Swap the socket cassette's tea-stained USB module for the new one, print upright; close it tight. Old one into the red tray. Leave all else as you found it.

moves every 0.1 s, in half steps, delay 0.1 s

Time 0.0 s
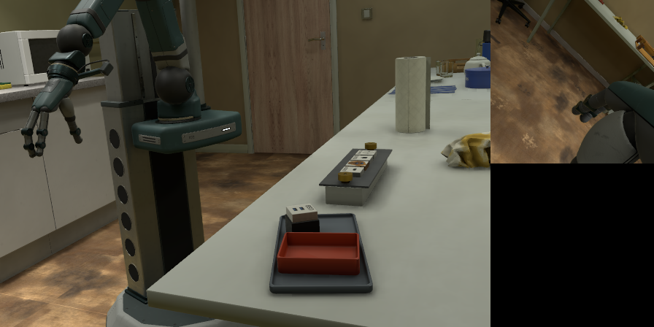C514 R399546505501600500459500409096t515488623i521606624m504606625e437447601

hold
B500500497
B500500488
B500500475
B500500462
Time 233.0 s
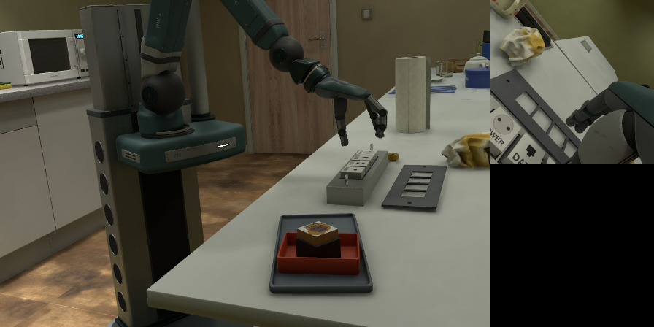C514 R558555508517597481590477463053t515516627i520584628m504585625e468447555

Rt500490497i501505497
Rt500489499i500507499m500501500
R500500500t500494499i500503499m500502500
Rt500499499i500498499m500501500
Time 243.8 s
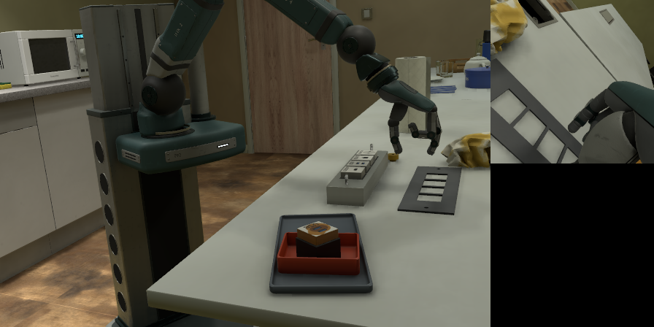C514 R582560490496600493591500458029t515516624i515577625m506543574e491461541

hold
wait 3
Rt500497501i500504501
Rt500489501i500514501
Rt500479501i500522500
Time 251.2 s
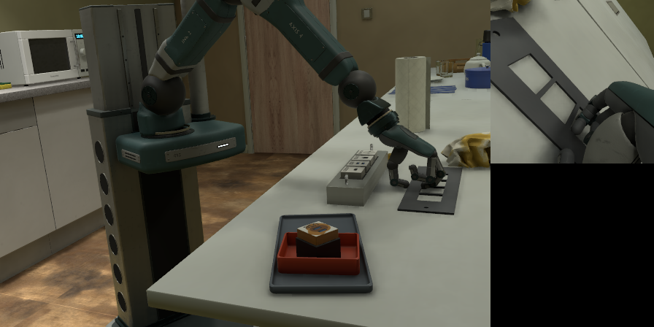C514 R582581490497600493591500458011t517528607i518564607m506543570e499469536

hold
Rt500505497i501492497m500500498
hold
Rt500506497i501491496m500500498
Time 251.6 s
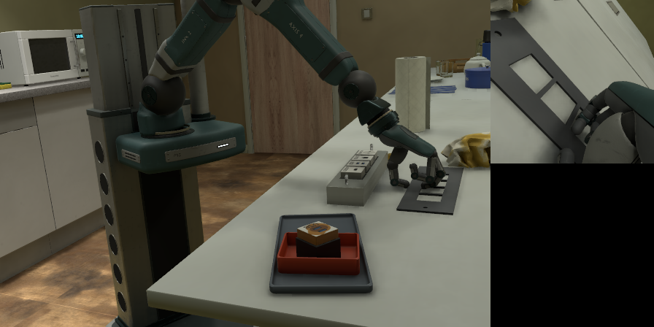C514 R582581490497600493591500458011t517528607i518564607m506544567e499469536

hold
R500500500t500508497i502490496m500500498
R500498500
Rt500509496i502489495
R498496499
R498492499t500510495i502488494m500501499
R501490498
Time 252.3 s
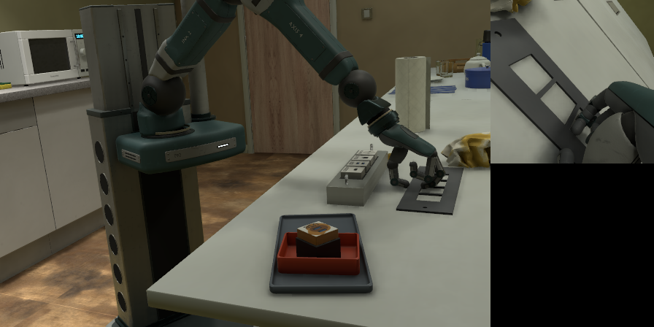C514 R581580490497600493591500458011t517528607i518564608m506544565e498469536

R500490500t501511494i503487493m500501498
R500488500
R500484500
R500480500
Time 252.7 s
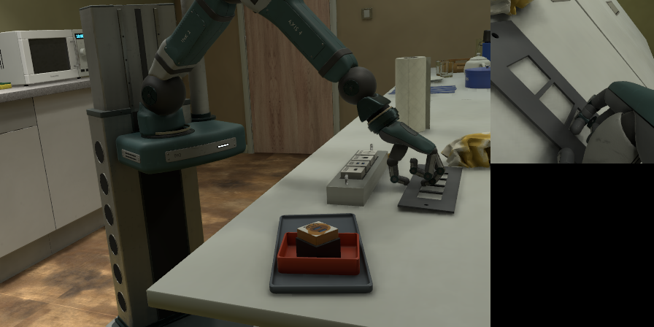C514 R581578490497600493591500458011t518528607i519564608m506545564e498468537

R500480500
R500482500
R500484500
R500484500
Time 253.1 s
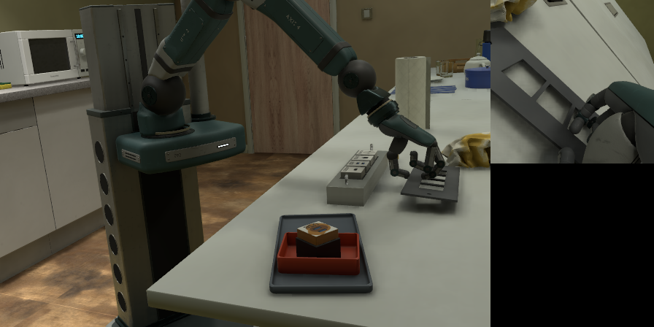C514 R582575490497600493591500458011t518529606i520564609m506545563e496466538

R500482500
R500482500
R500484500
Rt501510496i501485491m500500499
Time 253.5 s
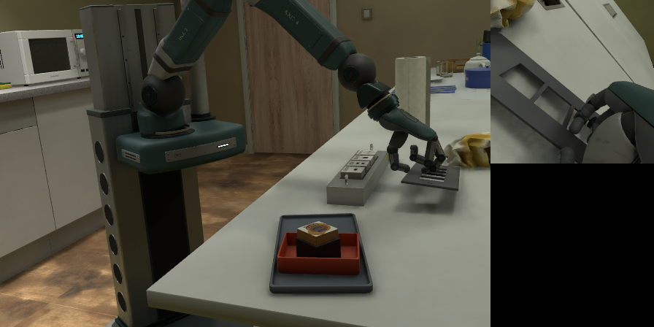C514 R582572490497600493591500458011t518529606i520565609m506545563e495465538

hold
hold
R491500506
R479498510
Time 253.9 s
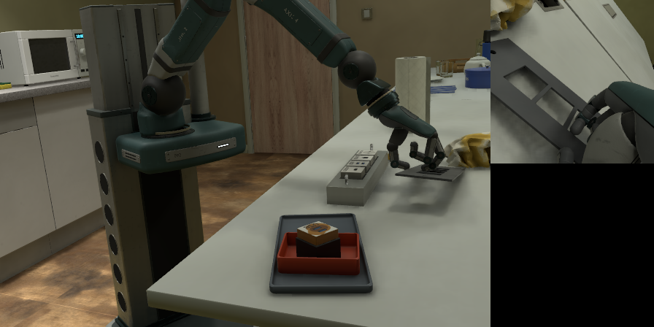C514 R581571490497600493591500458011t518528607i518564609m506545563e495465538

R469498516
R465498518
R469500519
R477498514
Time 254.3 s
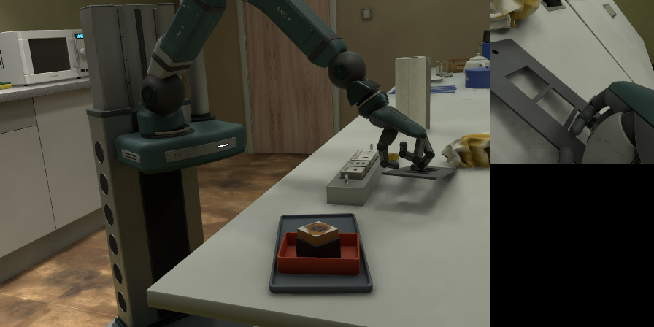C514 R575571493497600492591500458011t518528607i518564609m506545563e491461541

R486498508
R494498501502500501500
hold
hold
